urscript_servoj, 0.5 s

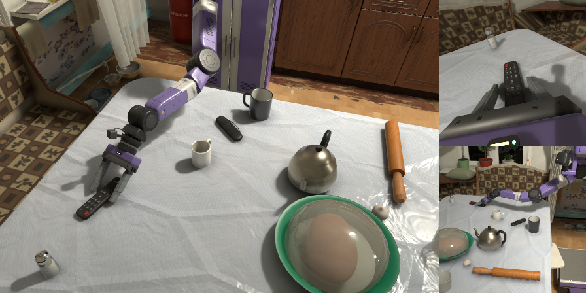R joints -24 57 61 54 142 35 -10, 1161 -43 20, 80 -21 -56, -26 -97 0, 72. Torso joints 310. Camera 1710 479 877, -69 -19 -70, -28 96 2
servoj([-0.4249, 0.9954, 1.0634, 0.9466, 2.4706, 0.6151, -0.1811])
rq_move(87)
set_torso([0.310])

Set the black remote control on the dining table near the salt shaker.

servoj([-0.4796, 0.9901, 1.0610, 1.0815, 2.5066, 0.7108, -0.2243])
